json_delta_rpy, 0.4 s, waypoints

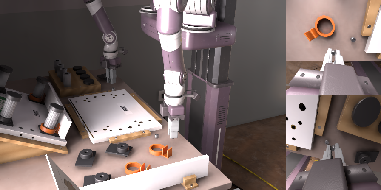R 249 -256 45, -1 0 -100, 48 -88 0, 13. L 221 325 45, 0 1 -100, -21 -98 -1, 12. Base. Camera 772 1274 671, -38 -83 -40, -91 41 1

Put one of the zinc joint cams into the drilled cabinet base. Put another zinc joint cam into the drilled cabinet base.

{"right": {"position": {"x": 60.2, "y": 79.6, "z": 13.0}, "rotation": {"roll": 0.0, "pitch": 0.0, "yaw": 8.8}, "grip": 0.00}, "left": {"position": {"x": 61.3, "y": -85.5, "z": 10.8}, "rotation": {"roll": -0.3, "pitch": -0.3, "yaw": -16.3}, "grip": 0.00}, "base": {"forward": -0.1, "left": -0.1, "turn_left": 0.0}}
